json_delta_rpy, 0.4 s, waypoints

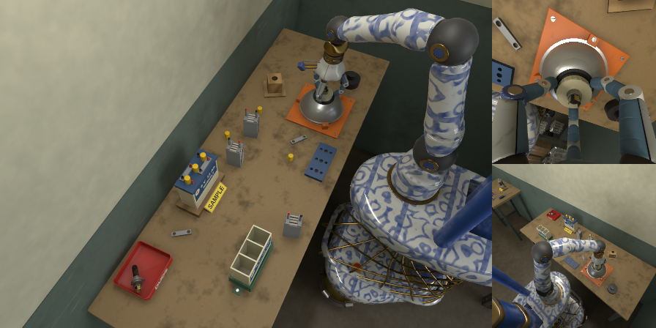R 421 -147 93, 1 0 -100, -8 -100 0, 59, tips 0 -38 146, 32 19 146, -33 18 146. Base. Camera 253 745 1043, 25 -47 -85, -90 -44 -2

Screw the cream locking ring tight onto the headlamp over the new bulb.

{"arm": {"position": {"x": -0.2, "y": -0.4, "z": 0.4}, "rotation": {"roll": -0.1, "pitch": 0.2, "yaw": 47.7}, "grip": 0.44, "thumb": {"thumb_x": 0.0, "thumb_y": -1.2, "thumb_z": 0.0}, "index": {"index_x": 1.8, "index_y": 0.8, "index_z": 0.0}, "middle": {"middle_x": -1.5, "middle_y": 1.7, "middle_z": 0.0}}, "base": {"forward": 0.1, "left": -0.1, "turn_left": 0.0}}
